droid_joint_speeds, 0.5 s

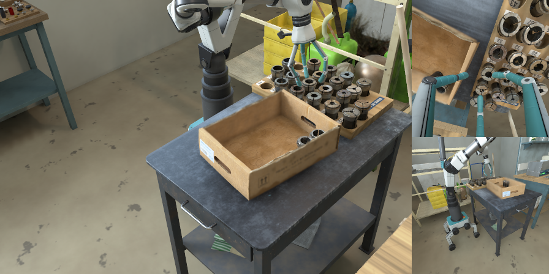R joints 139 32 -115 124 102 -71 8, 567 -66 947, 23 -1 -97, 23 97 4, 68, tips 0 -40 199, 35 20 199, -35 20 199. Torso joints 224. Base. Camera 1325 -1201 1771, -60 50 -62, 68 73 -8

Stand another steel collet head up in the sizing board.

[-0.11, 0.35, -0.06, -0.31, -0.04, 0.00, -1.12, 0.61, 0.000, 0.000, 0.000, 0.000, 0.000, 0.000, 0.000, 0.000, 0.000, 0.001, 0.000, 0.000, 0.000]
